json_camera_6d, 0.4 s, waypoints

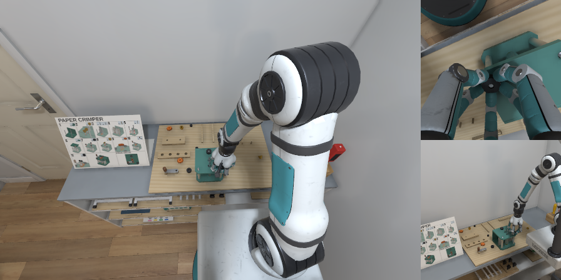R 53 131 849, -6 57 82, -29 -80 53, 22, tips 0 -18 146, 18 -6 146, 12 15 146, -11 16 146, -17 -5 145. Base. Camera 905, 0 -59 -81
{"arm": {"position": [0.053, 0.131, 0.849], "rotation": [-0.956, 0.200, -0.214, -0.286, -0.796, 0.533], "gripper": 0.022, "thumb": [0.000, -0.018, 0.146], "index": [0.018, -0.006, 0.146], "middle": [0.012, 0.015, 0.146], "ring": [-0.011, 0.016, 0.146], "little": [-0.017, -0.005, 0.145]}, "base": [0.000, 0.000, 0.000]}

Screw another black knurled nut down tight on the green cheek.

{"arm": {"position": [0.052, 0.131, 0.848], "rotation": [-0.840, -0.475, 0.261, 0.537, -0.668, 0.514], "gripper": 0.007, "thumb": [0.000, -0.004, 0.137], "index": [-0.002, 0.002, 0.133], "middle": [-0.004, -0.003, 0.131], "ring": [0.001, -0.002, 0.133], "little": [0.002, 0.000, 0.133]}, "base": [0.000, 0.000, 0.000]}
